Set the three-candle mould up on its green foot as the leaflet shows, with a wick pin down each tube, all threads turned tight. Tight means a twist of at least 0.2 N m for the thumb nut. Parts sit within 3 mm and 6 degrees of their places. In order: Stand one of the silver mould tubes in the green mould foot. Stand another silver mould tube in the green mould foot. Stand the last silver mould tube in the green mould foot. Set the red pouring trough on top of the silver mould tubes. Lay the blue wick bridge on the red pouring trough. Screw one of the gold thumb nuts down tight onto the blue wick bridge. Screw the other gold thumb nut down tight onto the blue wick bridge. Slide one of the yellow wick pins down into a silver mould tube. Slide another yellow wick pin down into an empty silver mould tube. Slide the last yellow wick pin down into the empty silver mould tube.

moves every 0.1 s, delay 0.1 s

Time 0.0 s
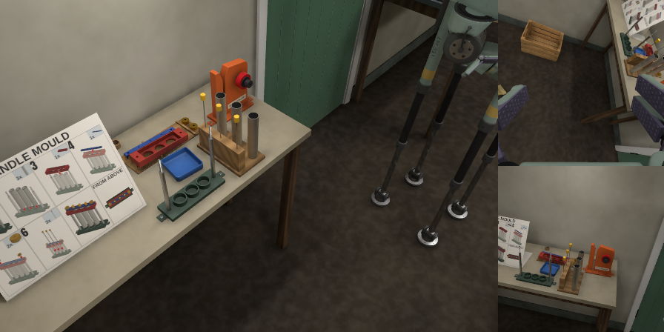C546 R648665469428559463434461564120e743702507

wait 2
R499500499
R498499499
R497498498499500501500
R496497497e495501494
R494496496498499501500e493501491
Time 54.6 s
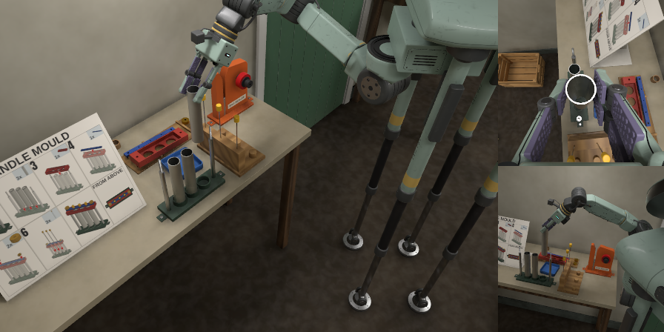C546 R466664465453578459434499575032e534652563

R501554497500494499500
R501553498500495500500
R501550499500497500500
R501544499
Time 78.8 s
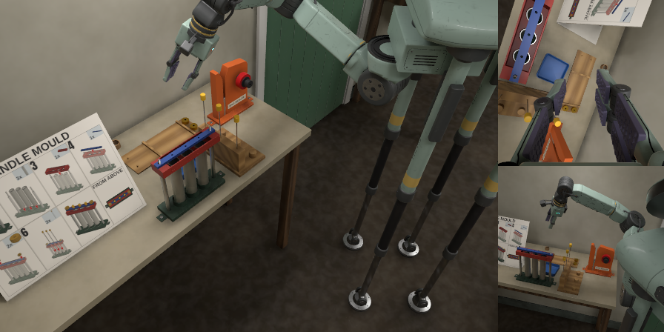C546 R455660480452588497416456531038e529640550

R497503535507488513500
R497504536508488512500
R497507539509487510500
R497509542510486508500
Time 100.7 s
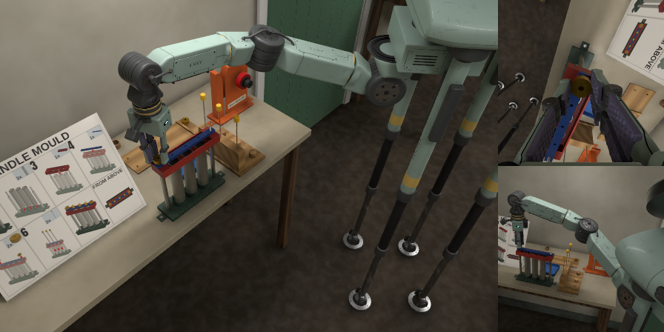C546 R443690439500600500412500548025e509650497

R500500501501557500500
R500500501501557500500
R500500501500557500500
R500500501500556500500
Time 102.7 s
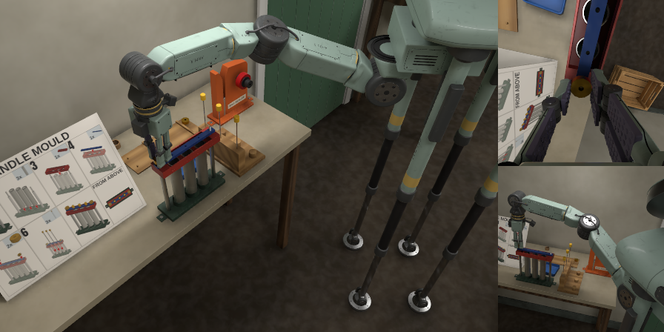C546 R443691439500600500585500447025e511645497

R499500500500473500500
R500500499500455500500
R501500500500446500500
R500500500500443500500
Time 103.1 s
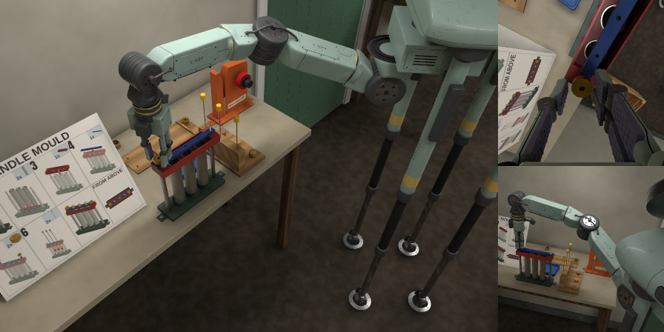C546 R443691439500600500598500482033e510646497

R500500500500444500500
R500500500500444500500
R500500500500444500500
R500500500500444500500
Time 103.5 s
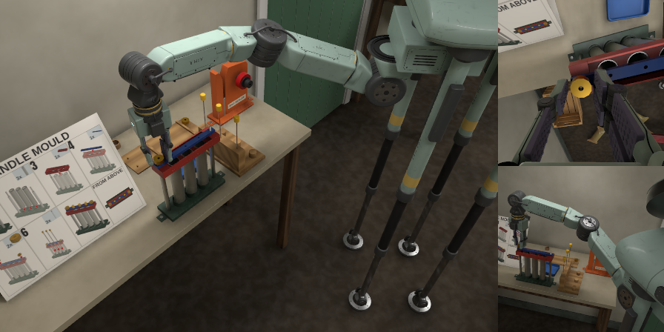C546 R443691439500600500579500561033e510647498

R500500500500444500500
R500501500500445500500
R500500500500445500500
R500500500500444500500
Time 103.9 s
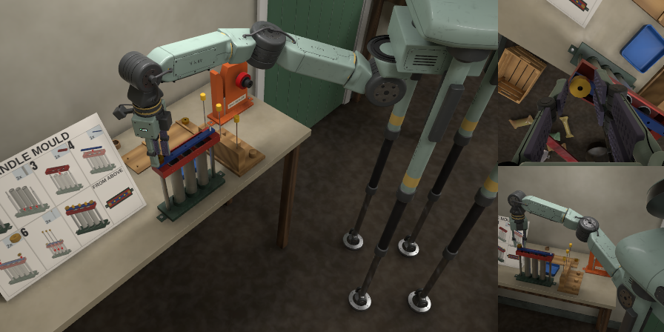C546 R443691439500600500509500600033e509649498

R500500500500444500500
R500500500500445500500
R500500500500444500500
R500500500500444500500
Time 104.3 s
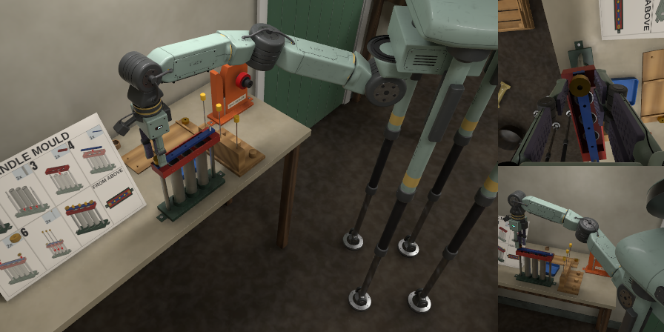C546 R443691439500600500426500567033e509650498

R500500500500444500500
R500500500500444500500
R500500500500445500500
R500500500500443500500
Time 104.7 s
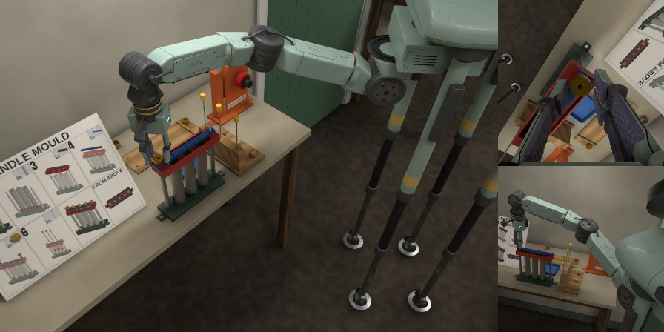C546 R443691439500600500400500501033e508651498

R500500500500444500500
R500500500500443500500
R500500500500443500500
R500500500500443500500
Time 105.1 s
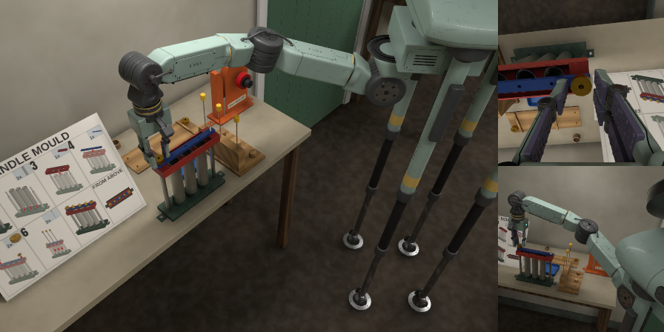C546 R443691439500600500432500427033e508652498

R500500500500443500500
R500501500500443500500
R500501500500443500500
R500500500500449500485
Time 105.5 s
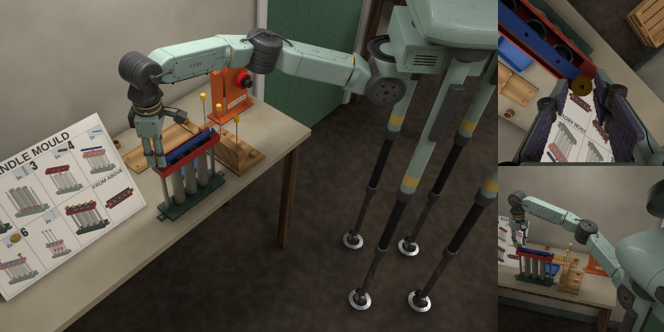C546 R443691439500600500509500400033e508653498

R500499500500469500500
R500499500500496500500
R500500500500525500500
R500500500500546500500
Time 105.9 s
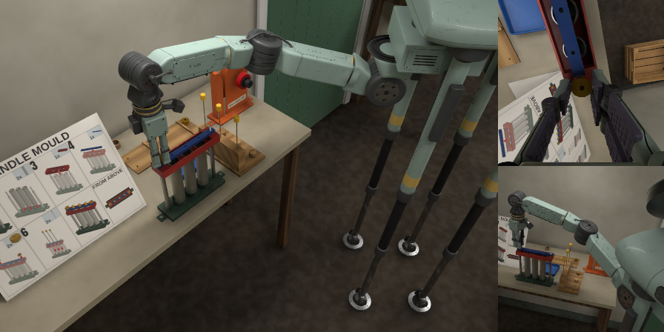C546 R443691439500600500551499414025e508654498

R500500500500555500491
R500500500500556500500
R500500500500556500500
R499500500500556500500
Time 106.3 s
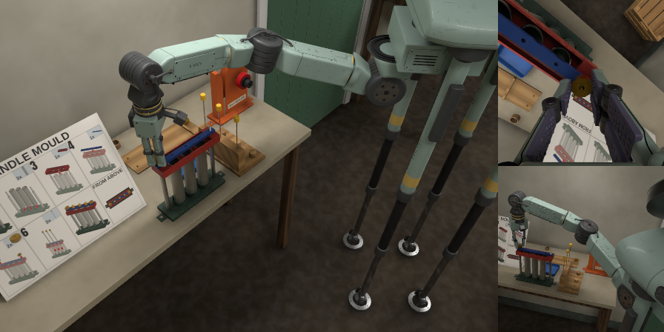C546 R443691439500600499470500405025e508653498

R499500500500556500500
R499500500500556500500
R499500500500557500500
R499500500501556500500
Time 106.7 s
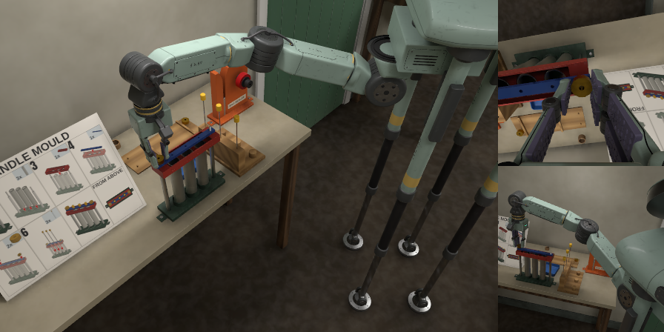C546 R443691439500600499415500448025e508652498

R499500501501557500500
R499500501500556500500
R499500501500556500500
R499500501500555500500
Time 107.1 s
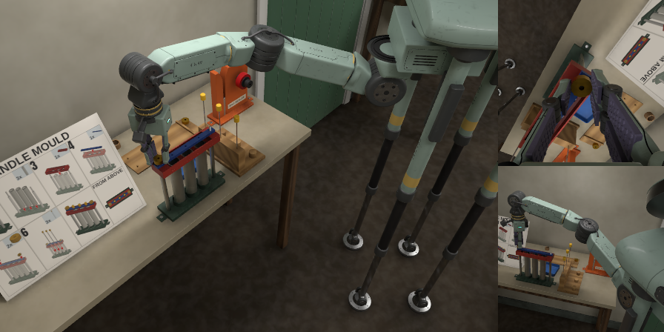C546 R443691439500600500404500529025e509651498

R499500501500556500500
R499500501500558500500
R499500501500557500500
R499500502500557500500
